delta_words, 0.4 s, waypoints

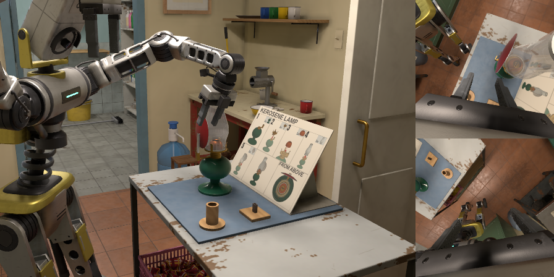R -221 72 946, 0 100 0, -15 0 -99, 110. L 2 328 1355, -34 91 22, 79 16 59, 49. Base. Camera 618, 0 27 96, 100 -1 0

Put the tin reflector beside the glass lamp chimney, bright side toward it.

R right 0 L left 36 up 27 near 58 tipaway 0 open 14
